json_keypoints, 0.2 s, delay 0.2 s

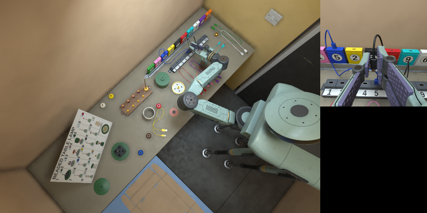R 708 -319 188, 91 -23 -34, -24 -97 2, 12. Base. Camera 564 418 1440, 10 -21 -97, -87 -49 1
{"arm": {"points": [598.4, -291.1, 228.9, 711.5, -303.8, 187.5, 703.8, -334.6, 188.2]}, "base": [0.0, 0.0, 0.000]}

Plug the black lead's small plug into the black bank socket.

{"arm": {"points": [657.1, -304.5, 181.3, 776.5, -321.5, 174.9, 769.7, -347.5, 175.1]}, "base": [0.0, -0.1, 0.000]}
